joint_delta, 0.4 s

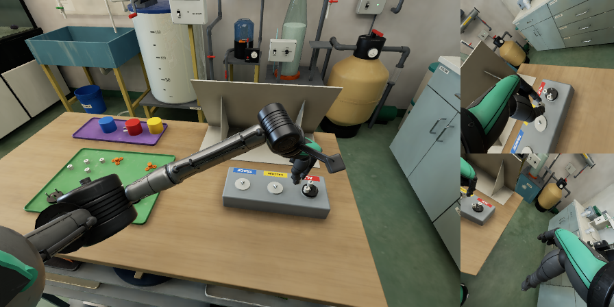R joints 36 112 -26 137 85 -54 44, 381 -321 257, -1 0 -100, 100 0 -1, 96, tips 15 -12 123, 21 106 124, 4 106 125, -13 107 122, -28 104 102. L joints 51 21 -54 102 35 -78 28, 504 -24 124, 2 0 -100, -85 52 -2, 2, tips 15 -33 125, 16 -56 126, 6 -44 66, -10 -41 59, -22 -41 53. Torso joints 327. Base. Head 17 39. Camera 103 25 531, 71 23 -67, 30 -96 -1

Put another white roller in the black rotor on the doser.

R498499500500498500502500t500500500 L522417462401453531528498t501492498i501508497m500500500r500500501l500500501 T501 B500500500
